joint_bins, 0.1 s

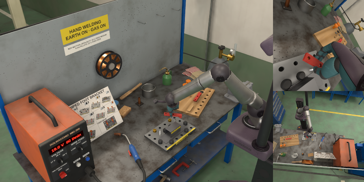R joints -50 44 -19 90 -31 52 105, 531 208 119, -6 -4 -100, 63 -77 -1, 18, tips 13 31 124, 23 63 125, 8 64 126, -10 43 56, -22 42 51. Torso joints 746. Base. Camera -437 1335 1332, 63 -54 -57, -67 -74 -5

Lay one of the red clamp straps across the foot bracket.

126 135 129 114 136 143 136 9 128 128 128 128 128 128 128 128 128 128 128 128 128 128 128 128 128 128 128
